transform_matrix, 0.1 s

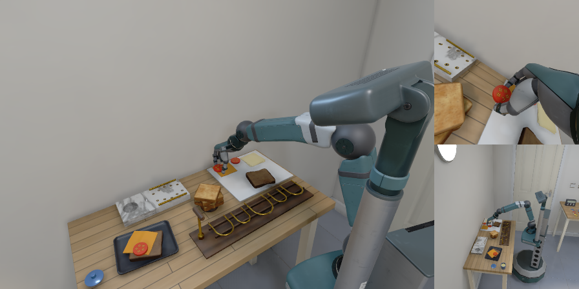R 552 290 108, -4 18 -98, 97 25 0, 28, tips 15 18 125, 15 77 125, 6 43 71. Camera -306 504 731, 84 -20 -50, -26 -96 -4
matrix: -0.246 0.968 -0.042 0.552 0.952 0.250 0.179 0.290 0.184 0.004 -0.983 0.108; gripper: 0.028; thumb: 0.015 0.018 0.125; index: 0.015 0.077 0.125; middle: 0.006 0.043 0.071

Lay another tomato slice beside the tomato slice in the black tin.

matrix: -0.329 0.943 -0.050 0.538 0.926 0.333 0.178 0.345 0.185 0.012 -0.983 0.110; gripper: 0.024; thumb: 0.015 0.020 0.125; index: 0.015 0.075 0.125; middle: 0.006 0.043 0.072
